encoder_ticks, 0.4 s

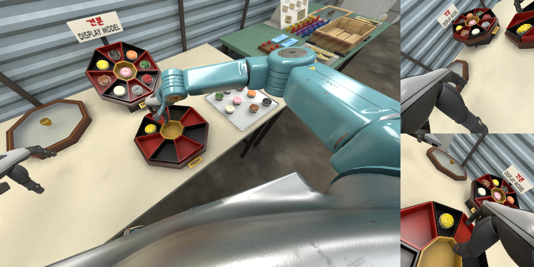R joints 85 20 -95 94 50 -55 52, 520 17 88, 1 0 -100, 82 57 1, 34, tips 16 13 125, 16 81 126, 6 43 70. L joints 109 93 -122 127 51 -46 46, 407 391 103, 0 0 -100, -100 5 0, 96, tips 15 12 123, 21 -105 124, 4 -105 125. Torso joints 337. Base. Head -19 57. Camera 124 -22 530, 51 -17 -84, -32 -95 0
3014,2271,963,3115,2615,1421,2636,34,16,13,125,16,81,126,6,43,70,3285,3107,663,3488,2633,1526,2571,96,15,12,123,21,-105,124,4,-105,125,337,0,0,2048,1836,2700

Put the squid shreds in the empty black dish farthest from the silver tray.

2996,2449,964,3245,2546,1371,2757,35,15,13,125,16,81,126,6,44,74,3285,3107,664,3489,2632,1525,2572,96,15,12,123,21,-105,124,4,-106,125,337,0,0,2048,1837,2700
